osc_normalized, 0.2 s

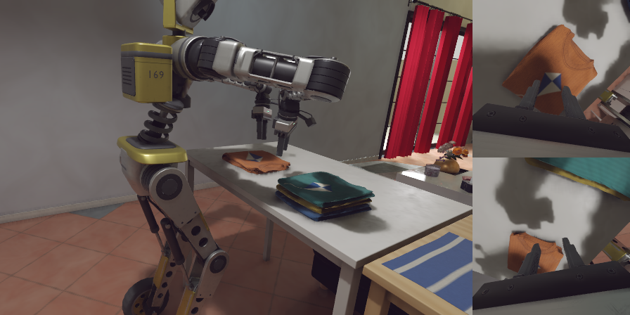R 346 -202 875, 11 20 -97, -85 -48 -20, 44. L 424 5 872, -11 -22 -97, -85 -48 21, 44. Base. Camera -388 -944 1130, 56 78 -28, 82 -57 6

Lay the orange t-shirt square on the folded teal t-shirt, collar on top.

[-0.094, 0.073, -0.024, -0.031, -0.041, -0.142, 0.21, 0.099, -0.047, -0.020, -0.006, 0.018, -0.136, 0.20, 0.000, 0.000, 0.000]
